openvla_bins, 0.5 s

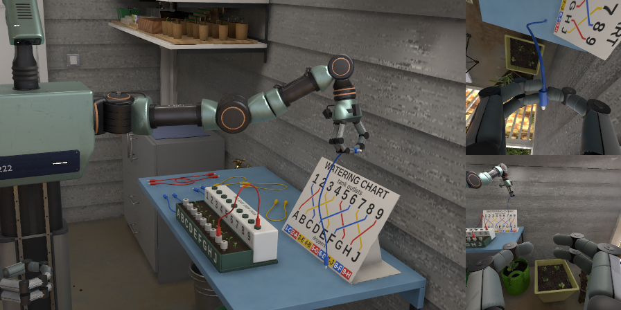R -334 223 1062, 95 -7 29, 30 22 -93, 28, tips 0 -23 130, 12 22 131, -12 22 131. L 322 -3 1550, 13 99 5, 83 -14 54, 6, tips 0 13 129, 12 -9 130, -12 -11 130. Base. Camera 842, 2 -96 -28

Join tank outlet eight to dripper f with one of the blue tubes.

128 127 129 128 128 128 57 128 128 128 128 128 128 128 128 128 127 127 129 127 128 129 0 128 128 128 128 128 128 128 128 128 73 128 128
